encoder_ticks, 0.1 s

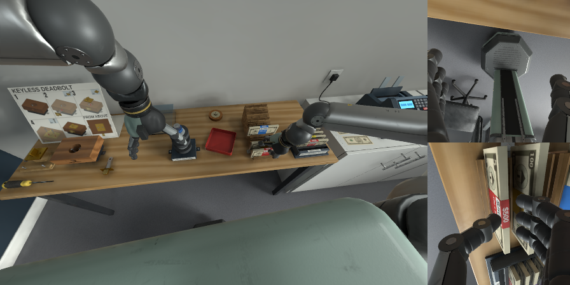R joints 90 75 -110 128 -62 -28 140, 442 -351 88, 32 -3 -95, 95 -6 32, 17, tips 0 -6 143, 23 29 147, 0 29 147, -23 29 146. L joints 124 31 -100 127 -79 28 -84, 396 107 313, 0 0 -100, 0 -100 0, 126, tips 0 76 145, 23 -74 147, 0 -74 147, -23 -74 147. Torso joints 762. Base. Camera 125 -14 678, 57 -10 -82, -18 -98 0
3075,2907,795,3505,1337,1734,3646,17,0,-6,143,23,29,147,0,29,147,-23,29,146,3463,2406,912,3493,1151,2369,1091,126,0,76,145,23,-74,147,0,-74,147,-23,-74,147,762,0,0,2048

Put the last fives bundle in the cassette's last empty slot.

3045,2898,785,3487,1375,1714,3630,18,0,-6,143,23,29,147,0,29,147,-23,29,146,3463,2406,912,3494,1151,2369,1091,126,0,76,145,23,-74,147,0,-74,147,-23,-74,147,762,0,0,2048
